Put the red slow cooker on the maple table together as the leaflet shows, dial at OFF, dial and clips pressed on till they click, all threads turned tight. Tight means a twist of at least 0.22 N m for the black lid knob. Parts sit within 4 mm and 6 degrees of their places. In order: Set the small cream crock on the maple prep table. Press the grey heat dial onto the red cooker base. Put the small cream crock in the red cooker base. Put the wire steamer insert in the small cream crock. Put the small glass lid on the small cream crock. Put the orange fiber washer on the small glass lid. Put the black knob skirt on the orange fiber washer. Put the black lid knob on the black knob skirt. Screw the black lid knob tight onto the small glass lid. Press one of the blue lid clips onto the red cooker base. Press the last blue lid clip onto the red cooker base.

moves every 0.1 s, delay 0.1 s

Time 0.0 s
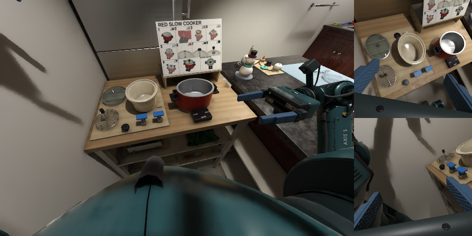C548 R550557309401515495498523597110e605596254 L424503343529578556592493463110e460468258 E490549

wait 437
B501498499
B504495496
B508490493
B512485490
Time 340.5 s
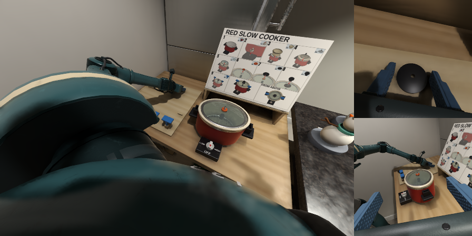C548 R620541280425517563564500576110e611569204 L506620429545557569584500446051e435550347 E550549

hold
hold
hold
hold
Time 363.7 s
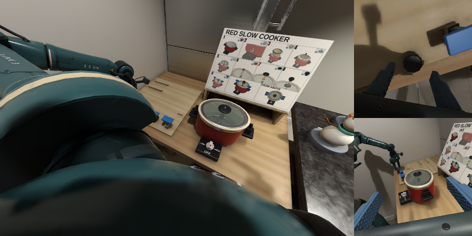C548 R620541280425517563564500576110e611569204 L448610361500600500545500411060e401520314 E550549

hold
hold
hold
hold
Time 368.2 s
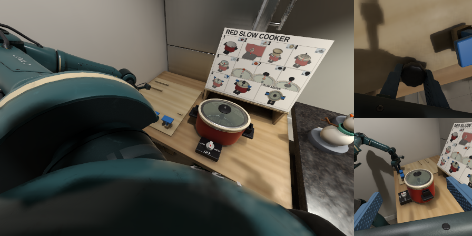C548 R620541280425518563564500577110e611569204 L448614361500600500548500412036e402521315 E550549

L510453497500487500500
L512451497500484500500
L513450497499483500500e496498492
L516453496499482500500
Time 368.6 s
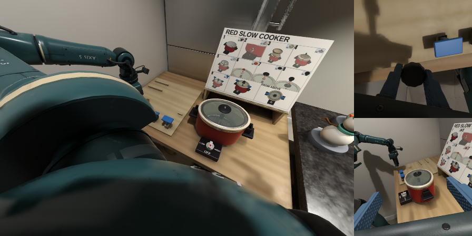C548 R620540280425517563564500577110e611569204 L453593360500600500566500425036e400518310 E550549

L521458494500482500500
L528466492500482500500
L535474491500482500500
L542484489499482500500
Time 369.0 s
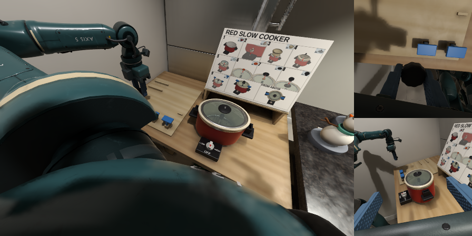C548 R620541280425517563564500576110e611569204 L465577357500600501584500445036e402519315 E550549

L547492487499482500500
L550497486500482500500
L550499487500483500500
L551500487500483500500
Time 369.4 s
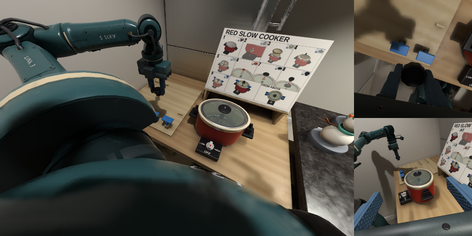C548 R620541280425518563564500576110e611569204 L486575351500600500595500469036e414529332 E550549

L551501487500483500500
L551500486500482500500
L551500486500482499500e557530528
L551500486500483499500e556516522
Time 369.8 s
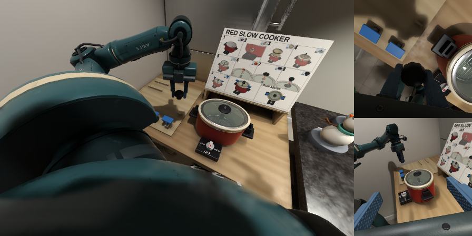C548 R620541280425518563564500576110e611569204 L508575345500600500600500495036e437545348 E550549

L551500486500483500500e556503517
L550500486501483500500e552494513
L551500485501483499500e550486509
L550501486500483499500e548483505
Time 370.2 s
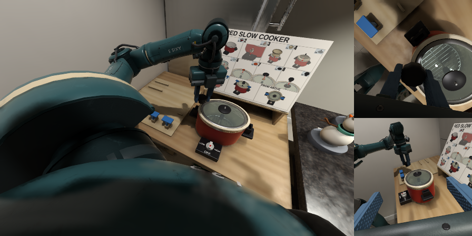C549 R615545277426518565566500575110e605573201 L527579337499600501598500518036e457548354 E550549

L550500486500483499500e546479502
L548500487500484499500e546485498
L544500488500485499500
L526500493500491499500
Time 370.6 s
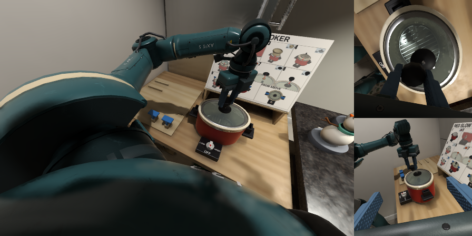C548 R620540280425517563564500576110e611569204 L551575334500600501590500543036e481537354 E550549

L508501498
hold
L499500500
L500500501
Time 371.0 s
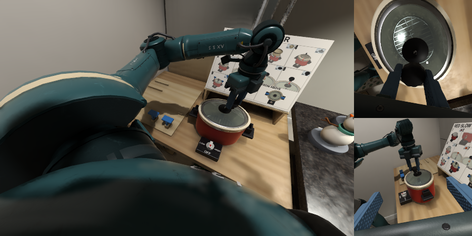C548 R620540280425518563564500576110e611569204 L553575333500600501589499546036e483537354 E550549

L497503505
L494505510
L493505512
L494504510
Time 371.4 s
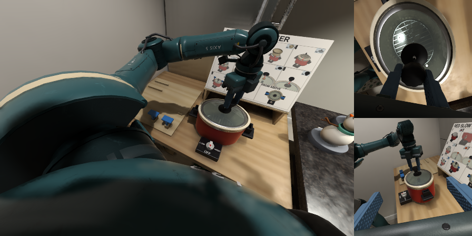C548 R620540280425518563564500577110e611569204 L551577337500600500589499546036e480538354 E550549

L496503506
hold
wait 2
L500501500
L500502500
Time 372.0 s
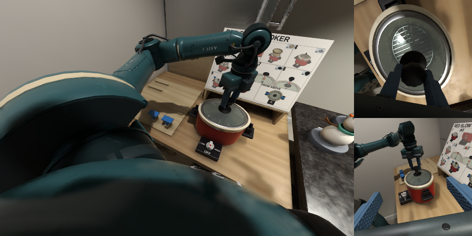C548 R620540280425517563564500576110e611569204 L550577338500600501589500546036e478539354 E550549

L500506500
L500509499
L500507500
hold
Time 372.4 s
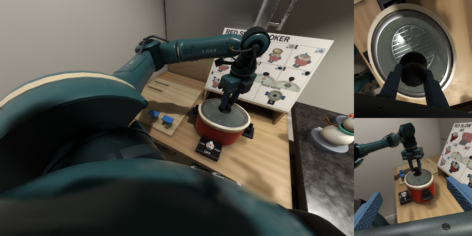C548 R620540280425518563564500577110e611569204 L550580338500600501589499546036e478540354 E550549

hold
hold
R487511513499500499460 L500503500500522500500
R474522525498500498460 L500503500500544501500
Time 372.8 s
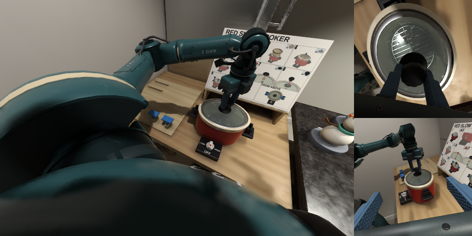C548 R618542282425518563565500576110e610571205 L550580338500600501594500534036e478540354 E550549

R467527530498501498460 L501503500499553501500
R467527530498501498460 L501503500499554500500
R467529531498501498460 L501503500500555500500
R467528532498501497460 L501503500500554500500
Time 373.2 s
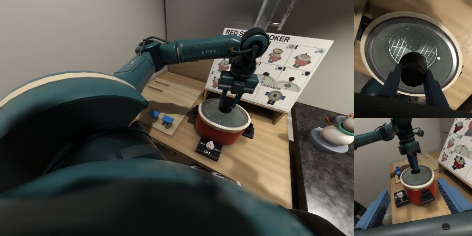C549 R600556296426523563565500576074e602581209 L547581339500600500590500457036e475542355 E550549

R467528531498501497460 L501503500500554501500
R467528531498501498460 L501503500500554501500
R467528531498501498465 L501503499500554500500e500498500
R467527531498501498500e483512516 L501503499500554500500
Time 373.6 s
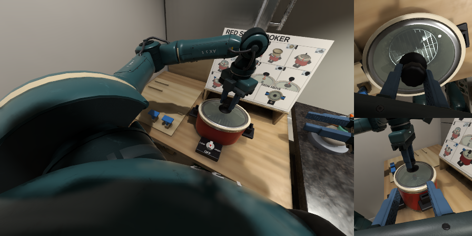C548 R588566309428528564566500575038e598585213 L550580339500600500532500405036e478540354 E550549

R467528530497501498500e482511517 L501503499500554500500
R467528530497501497500 L501503498500555500500
R469526529498501497500 L501503498500555500500
R471524526498501498500 L501503498500555500500
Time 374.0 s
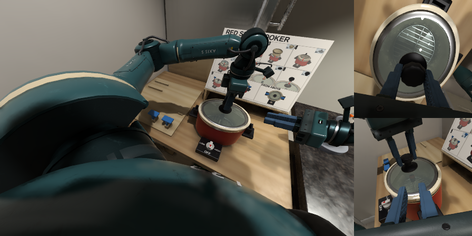C548 R573578322430533563567500574021e591589221 L550580339500600500454500411036e478540354 E550549

R483514516 L501503498500555500500
R495504505 L501503498500555500500
L501503497500554500500
L501503497500555500500
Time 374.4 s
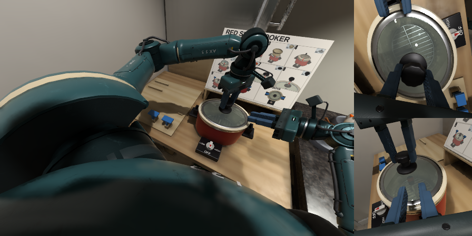C548 R568582326430534563567500574021e588590223 L550580339500600500404500472036e478540354 E550549

L500503497500554500500
L500503498500554500500e500498500
L500503498499554501500
L499503498499555501500
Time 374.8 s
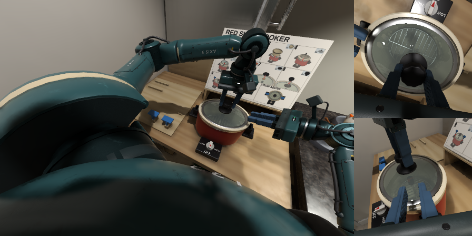C548 R568582326430534563567500574021e588590223 L551580339500600501413500550036e478540354 E550549

L499503498499555501500
L499503498500555501500
L499503499500555501500
L499503499500551501500
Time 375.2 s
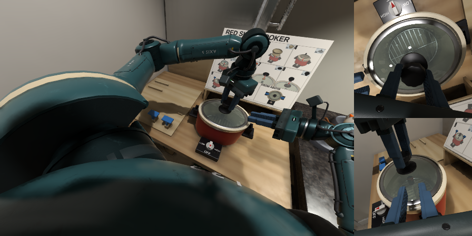C548 R568582326430534563567500574021e588590223 L551580338501600500476500597036e478540354 E550549

L499503499500532501500
hold
L500503500
hold
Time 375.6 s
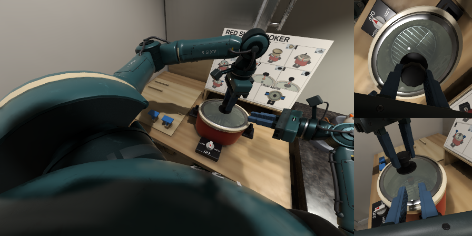C548 R568582326430534563567500574021e588590223 L551580338500600500504500600036e478540354 E550549

hold
L500503500500501500512
hold
hold
hold
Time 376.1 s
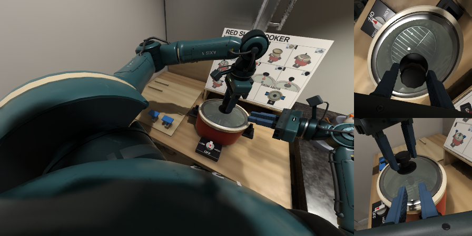C548 R568582326430534563567500574021e588590223 L551581338500600500505500600048e478540354 E550549

L500499500
L500497501
R498503501 L500497501500488500500
R495506503 L500499501500468500500
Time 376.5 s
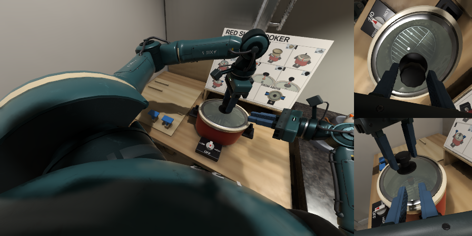C548 R568582326430534563567500574021e588590223 L551580339500600500498500600048e478540354 E550549

R492509505 L500500500500454500500
R492509506 L500500500500449500500e501496500
R493508505 L500500500500448500500
R495507503 L500500500500449500500
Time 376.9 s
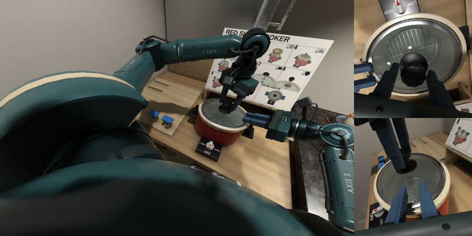C548 R565586328430534563567500574021e586591224 L551580339500600500432500573048e478539354 E550549

R497507502 L500500500500449500500
R499506501 L500500500500449500500
R499505501 L500500500500448500500
R499506501 L500500500500448500500
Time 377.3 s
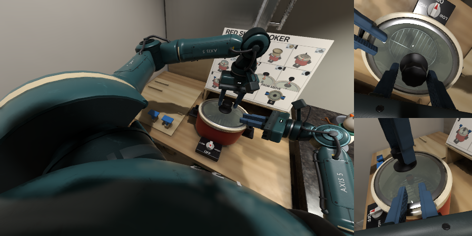C548 R564588329430534564567500574021e585591224 L551580339500600500400500505048e479539354 E550549

R499507501 L500500500500449500500
L500501501500449500500
L500501501500448500500
L501500501500449499500
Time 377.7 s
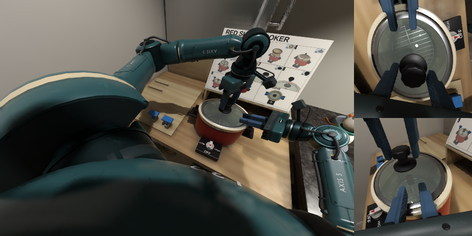C549 R561589330430533564567499574021e583593225 L548581339500600500425500433048e476542355 E550549

L501500501500449500500e500498500
L500501501500449500500
L500501500500448500500
L500501500500449500500
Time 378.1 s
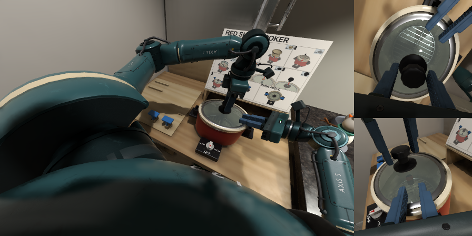C548 R562590330430533564567499574021e583594225 L548583340500600500493500400048e476543356 E550549

L500500501500449500500
L500500501500449500500
L500500501500449500500e501497500
L500501501500448500500
